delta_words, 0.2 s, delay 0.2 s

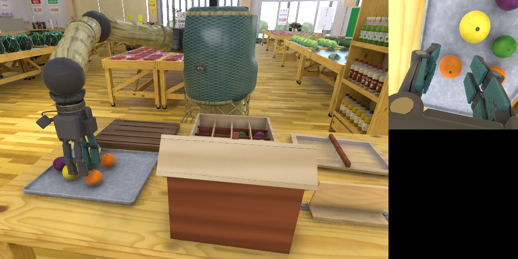R -294 352 545, 0 100 0, 15 0 99, 49. Base. Camera 423, 0 42 91, 100 0 0

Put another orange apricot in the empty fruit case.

R right 1 down 11 B500500500
